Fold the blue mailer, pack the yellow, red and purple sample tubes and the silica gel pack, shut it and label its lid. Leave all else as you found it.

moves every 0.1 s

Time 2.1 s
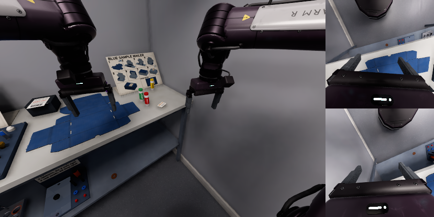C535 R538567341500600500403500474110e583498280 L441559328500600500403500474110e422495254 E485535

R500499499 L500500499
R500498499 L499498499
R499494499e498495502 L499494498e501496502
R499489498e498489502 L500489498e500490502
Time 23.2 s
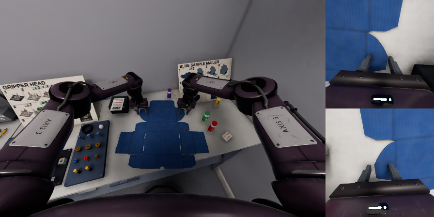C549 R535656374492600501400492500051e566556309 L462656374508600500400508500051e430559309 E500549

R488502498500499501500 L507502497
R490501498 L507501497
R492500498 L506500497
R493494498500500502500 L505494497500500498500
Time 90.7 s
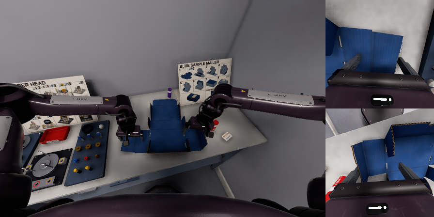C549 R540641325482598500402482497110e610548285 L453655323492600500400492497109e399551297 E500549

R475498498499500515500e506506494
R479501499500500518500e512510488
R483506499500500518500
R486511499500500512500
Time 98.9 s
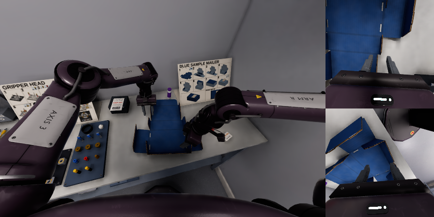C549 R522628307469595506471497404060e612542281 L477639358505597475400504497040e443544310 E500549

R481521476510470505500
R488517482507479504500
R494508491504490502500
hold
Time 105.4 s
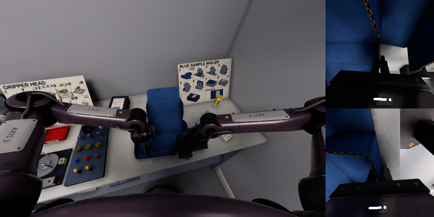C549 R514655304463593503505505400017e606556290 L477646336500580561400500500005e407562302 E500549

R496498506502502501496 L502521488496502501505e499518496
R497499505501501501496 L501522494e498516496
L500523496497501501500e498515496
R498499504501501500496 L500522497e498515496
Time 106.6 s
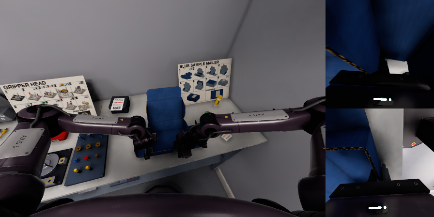C549 R514654305462593505504507400008e606556291 L478655334501581559400501499004e406572299 E500549

R499499501500501500497
hold
hold
hold
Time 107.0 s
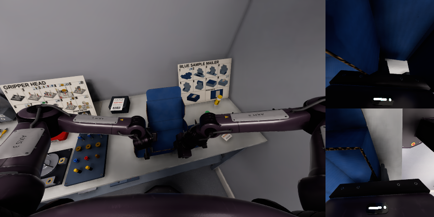C549 R513654305463593505504507400006e605556291 L478655334501581559400501499004e406572299 E500549

hold
R500499502501501500534
R500498501
R500497501500501500500
R501492501
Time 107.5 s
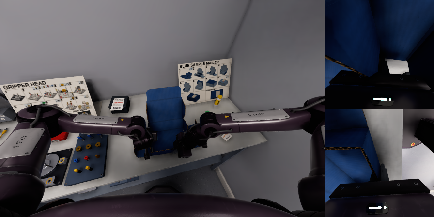C549 R514654305463593504505506400006e606556291 L478655333501581559400501500004e406572299 E500549

R507471500
R512450498e516473483
R508442503499500495500e500464496
R499443511497500489500e479460514
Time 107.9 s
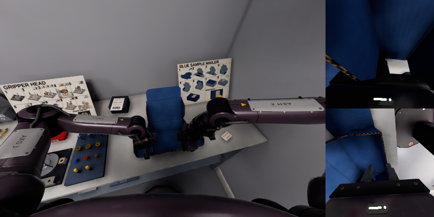C549 R517632307467594504504506400039e609545287 L478655334500581559400501499004e405572299 E500549

R489446519496500484500e458457527
R482448523495501482540e445455529
R481445519495501485540e447454518
R483441513496500489540e454446500
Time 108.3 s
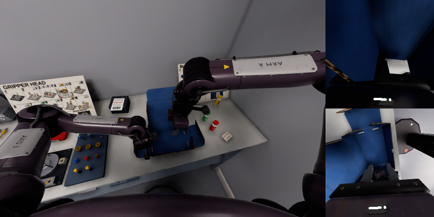C549 R511609315489599498503498400039e590526296 L479655333501581559400502500004e406572298 E500549

R486440511497500492540e458442487
R488443513498500493540e458444478
R490454527499499494527e456458481
R492468543499499496500e455478493
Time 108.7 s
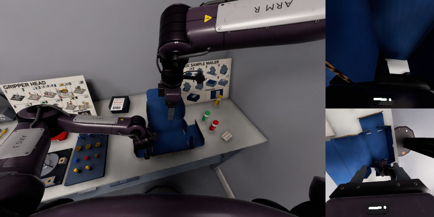C549 R505586326499600495504495400079e571503289 L478655334501581559400501500004e406572299 E500549

R495482553e457494504
R497493553e461504508
R500499534
R501500513
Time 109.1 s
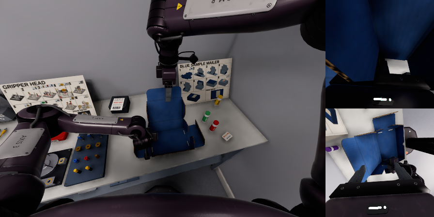C549 R504583343500600494504494400085e556502290 L479655333501581559400502500004e406572298 E500549

hold
hold
hold
hold
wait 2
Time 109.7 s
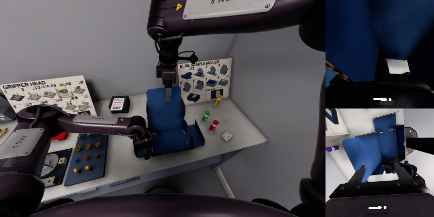C549 R504583344500600495504495400085e556502290 L478655333501581559400501500004e406572299 E500549

R501501499
hold
R501500499
hold
hold
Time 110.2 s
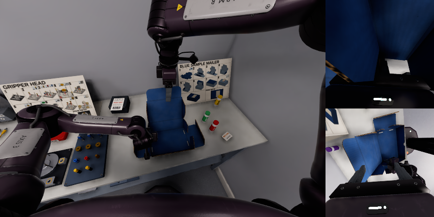C549 R504583344500600495504495400085e556502290 L479655333501581559400501500004e406572299 E500549

R499500500498495500500 L499506498498501502490
R498502501496490500500 Le500506498
R498514501496491499500 L499505498
R498525501498494499500
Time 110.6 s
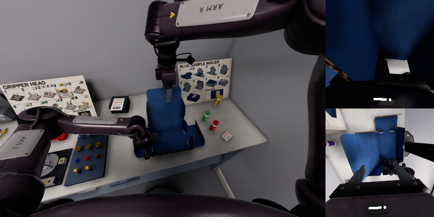C549 R503587344502599490515490402085e552503291 L479655333501581558400502500004e406573298 E500549

R500531500
R501530499500499501460
R501519498500500501460
R501506499500500500460
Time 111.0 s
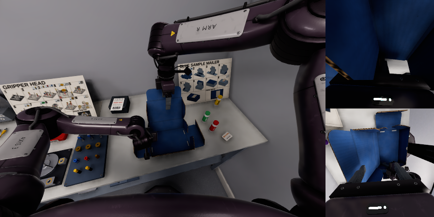C549 R503597344502599489517489402085e553509295 L478655333501581558400502499003e405573297 E500549

hold
hold
R501499499500501500460
R502499499500501500460
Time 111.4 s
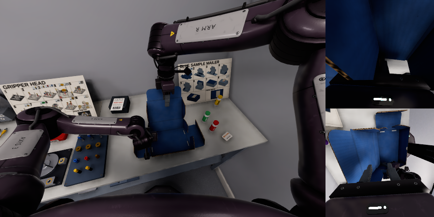C549 R503597344502599489516489402045e553509296 L479655333501581558400502499003e405573297 E500549

R501500499500500500460
R501500499500500500460
R501500499500500500460
R501500499500500500468
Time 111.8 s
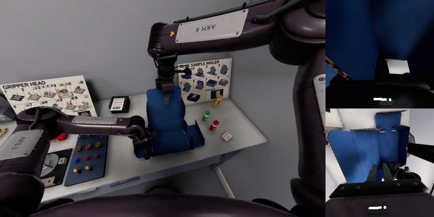C549 R503597344502599489516489402011e553509296 L479655333501581558400502499003e405573297 E500549

hold
hold
hold
R500500501501500500500
R498503515502500501500
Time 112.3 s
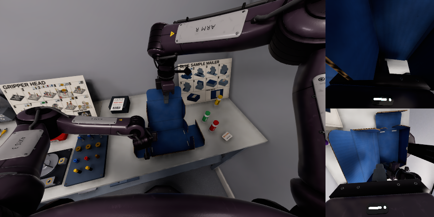C549 R503598345502599490516489402000e553509296 L479655333501581558400502499003e405573297 E500549

R496508530503500501500
R495513534506500501500
R494518533510500501500
R496523530513500502500
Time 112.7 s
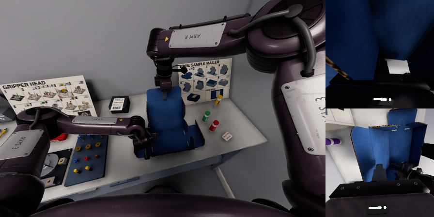C549 R501603359500600498517498401000e547516299 L479655333501581558400502499003e405573297 E500549

R497527526515500503500e507513508
R498531521516500503500e513515509
R498535517517500503500e517522512
R499537512518500503500
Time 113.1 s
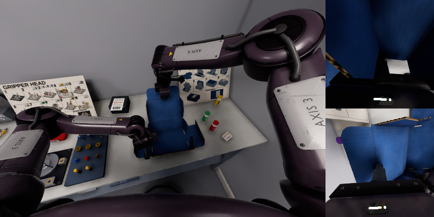C549 R499617369497598522516522404000e552522303 L479655333501582558400502499003e405573297 E500549

R500539507518500503500
R500539502518500503500
R500537498518500504500e517529509
R501531494519500504500e522533508
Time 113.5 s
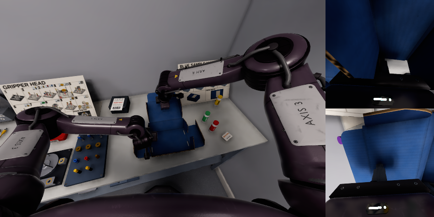C549 R498633372492588547515548414000e559532307 L479655333502582558400502499003e405573297 E500549

R502523493520500504500e519528505
R501513493521499504500e516526504
R501506493521499503500e517526502
R501502495513500502500e509518502
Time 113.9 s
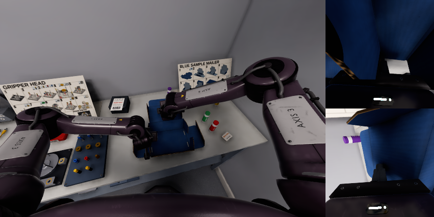C549 R499639370488568572512573433000e567543308 L479655333501581558400502499003e405573297 E500549

R500499497502500501500e505507500
R499487501492500499500e507498498
R499475503483500497500
R500468503479500497500
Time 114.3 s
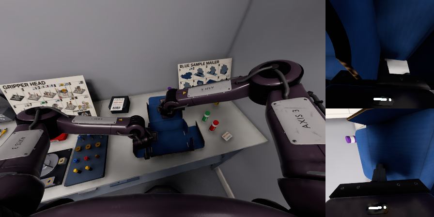C549 R499634370489575566513566426000e569542308 L478655333501581558400502499003e405573297 E500549

R500467500478500496500
R501466497477500496500
R501467495477500496540e477479498
R500476495485500498540e481483498
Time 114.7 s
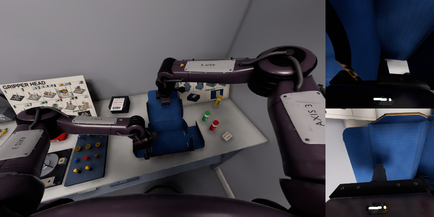C549 R499620370494593536516537408000e564534307 L478655333501581558400502499003e405573297 E500549

R500487495495501499540
R502493496500501500540
R502491495500500500540
R502481493500500500532
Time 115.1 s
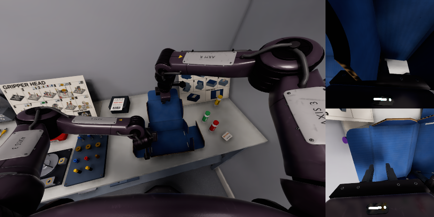C549 R499615368494594532516533407042e563531306 L478655333501581558400502499003e405573297 E500549

R502471489
R503465487
R503467488
R502480493
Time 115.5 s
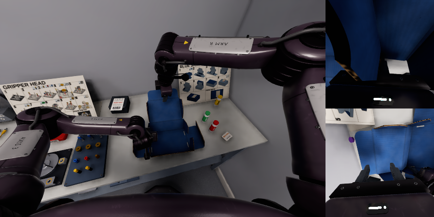C549 R500602363494594533516533407059e567524303 L479655333501581558400502499003e405573297 E500549

hold
hold
hold
R520495483495512505540e519489491
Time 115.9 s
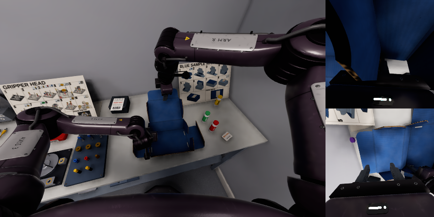C549 R500600363495594532516533407059e567523303 L479655333501581558400502499003e405573297 E500549

R540490466491524510540e543487483
R549492460489530512540e553492478
R549499461487532513540e553503478
R545507464486532512540e550514479
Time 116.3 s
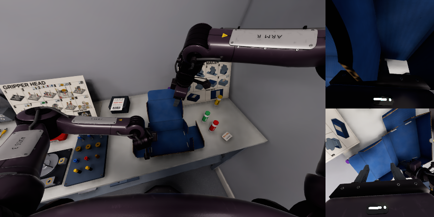C549 R519598348489597521471517406070e588520293 L478655333501581558400502499003e405573297 E500549

R542513467485533511539e544515478
R538519471484533510500e539515477
R535524473484533510500e535520478
R531531477484533509500
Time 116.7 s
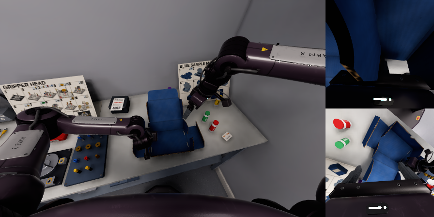C549 R536606335479598506428489431109e607527283 L478655333501581558400502499003e405573297 E500549

R527536482484533508500
R522541487484531508500
R517541492485528507500
R510527496490518504500
